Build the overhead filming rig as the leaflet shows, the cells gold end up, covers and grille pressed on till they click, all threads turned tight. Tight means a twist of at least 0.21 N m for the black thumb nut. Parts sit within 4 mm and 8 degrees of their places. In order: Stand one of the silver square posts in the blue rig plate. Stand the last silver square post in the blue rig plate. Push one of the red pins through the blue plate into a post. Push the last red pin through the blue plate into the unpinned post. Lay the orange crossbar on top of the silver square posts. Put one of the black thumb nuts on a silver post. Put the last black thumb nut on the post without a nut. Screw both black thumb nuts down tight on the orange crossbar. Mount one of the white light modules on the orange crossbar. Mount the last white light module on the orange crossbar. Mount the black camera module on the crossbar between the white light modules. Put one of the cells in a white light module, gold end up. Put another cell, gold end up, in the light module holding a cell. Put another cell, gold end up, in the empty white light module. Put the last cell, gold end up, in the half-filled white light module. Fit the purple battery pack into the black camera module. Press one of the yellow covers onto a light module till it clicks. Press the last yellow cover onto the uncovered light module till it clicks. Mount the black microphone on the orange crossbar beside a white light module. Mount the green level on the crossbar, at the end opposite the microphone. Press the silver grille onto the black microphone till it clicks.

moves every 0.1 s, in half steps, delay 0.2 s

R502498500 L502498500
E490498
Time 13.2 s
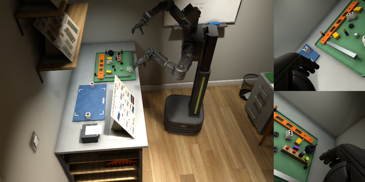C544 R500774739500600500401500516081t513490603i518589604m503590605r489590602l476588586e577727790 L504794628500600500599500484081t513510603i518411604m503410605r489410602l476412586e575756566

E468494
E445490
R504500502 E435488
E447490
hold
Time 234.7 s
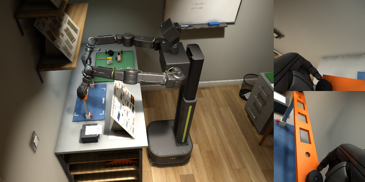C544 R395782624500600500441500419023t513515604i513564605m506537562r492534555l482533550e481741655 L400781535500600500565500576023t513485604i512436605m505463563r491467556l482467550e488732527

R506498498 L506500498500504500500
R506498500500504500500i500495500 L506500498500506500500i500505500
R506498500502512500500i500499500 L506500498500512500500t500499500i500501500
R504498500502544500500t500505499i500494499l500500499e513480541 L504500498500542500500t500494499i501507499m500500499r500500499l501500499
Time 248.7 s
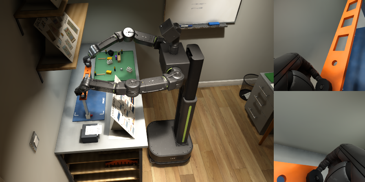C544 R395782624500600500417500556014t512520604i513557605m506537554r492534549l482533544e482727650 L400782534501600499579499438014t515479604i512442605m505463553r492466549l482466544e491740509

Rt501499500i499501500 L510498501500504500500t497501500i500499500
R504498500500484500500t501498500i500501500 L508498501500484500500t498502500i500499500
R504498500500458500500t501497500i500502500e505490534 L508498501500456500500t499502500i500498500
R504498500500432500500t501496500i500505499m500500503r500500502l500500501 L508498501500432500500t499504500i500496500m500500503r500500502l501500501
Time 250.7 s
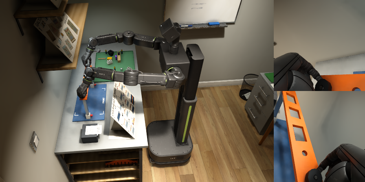C544 R395782625501600501425501434013t511520604i513556605m506536560r492533554l482533549e482739660 L400782535501600500579500561014t513480604i513444605m506463560r492466553l482467549e489730522

R506498496498558504500t502499500i499501500m500500502r500500502l500500501 Lt498501500i500499500l499500501
R502498498498524502500t503498500i499502500 Lt497502500
R502498498500504500500t504498500i500502500r500500501l500500501 L502498500502506500500t497503500i500498500
R502498500500472500500t502498500i500502500 L504498500502472500500t498503500i500498500
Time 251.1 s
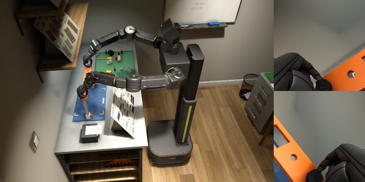C544 R396782624500600500403500476015t510519604i513557605m506536561r492533554l482533549e485731665 L400782534500600500598500518015t515480604i513442605m506464560r492466554l482467548e493730509

R504498500500434500500t501497500i500503500 L504500500500434500500t499504500i500496500
R504498502500402500500i500504500 L504498500500402500500t500502500i500496500m500500501r500500501
R502498504500386500500m500500501 L502498502498386500500i500497500l501500501
R504502502498402500500i500502500r500500501l500500501 L504498502498402500500t500501500i500498500m500500501
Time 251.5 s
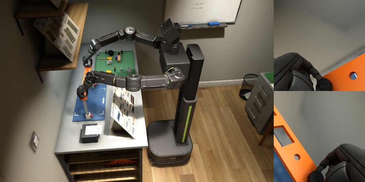C544 R396782624501600501409501459019t512516604i513560605m506536561r492533555l482533549e485732665 L400782534501600501594499535020t513484604i513439605m506463561r492466554l482467549e492730510

R506504498498436502500 L504498502498436500500r500500501
Ri500501500 Lm500500501
hold
hold
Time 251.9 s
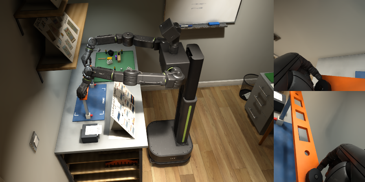C544 R395782625501600500439500421022t512515604i513563605m506536562r492533556l482533550e481741657 L400782535501600501567499575023t513485604i513436605m506464562r492466555l482467550e489733525

hold
hold
hold
R504498498 Lt500499500
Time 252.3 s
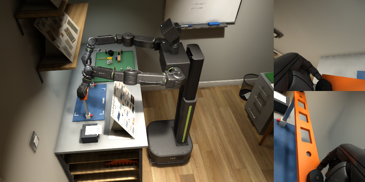C544 R396782624500600500441500419022t512515604i513563605m506536562r492533556l482533550e481741656 L400782535501600500565499576023t513485604i513436605m506464562r492466555l482467550e488733527

R504496498500502500500t500504500i500496500 L506498498500502502500t500495500i500505500
hold
R506496498500504500500t500504500i500496500 L506498498500504502500t500496500i500505500e502494500
R506498498500504500500t500503500i500496500 Lt500496500i500505500
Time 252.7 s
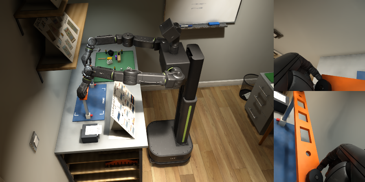C544 R395782624500600500440500420019t512517604i513561605m506536562r492533556l482533550e481741655 L400782535500600500565500576019t513483604i513439605m506464562r492466555l482467550e488733527

R506498498500504500500t500503500 L506498498500504500500t500496500i500505500
R506498500500504500500t500498500i499496500 L506500498500504500500t501493498i501507498m500500499r500500499
R506498498500504500500t500502500i500498500 L506500498500506500500t501485496i502515495m500500497r500500497l500500498
R506498498500508500500t501511498i501490498m500500498r500501498l500500498 L504500496500508500500t501479493i503522492
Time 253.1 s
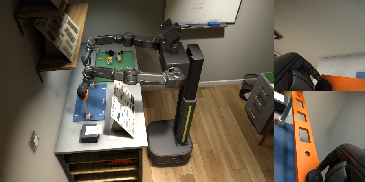C544 R395782624500600500439500421015t512519604i513558605m506536562r492533556l482533550e481741656 L400782535500600500566500575015t513480605i513442606m506464562r492466555l482467550e489732526

R506498500500528500500t502520495i503483494m500500497r500500497 L504498498500528500500i503521493m500500497l501500498
R506498500500552500500t502521494i503480493e515476545 L504498498500552500500t501478493i504521493m500500497r500500498l501500498
R506498498500570502500t503522493i504479492m500500497r500500498l501500498 L506498498500570500500t500479493r500500498
R506498498500580502500i503479492r500500498 L506498498500580500500m500500497r500500498l500500498
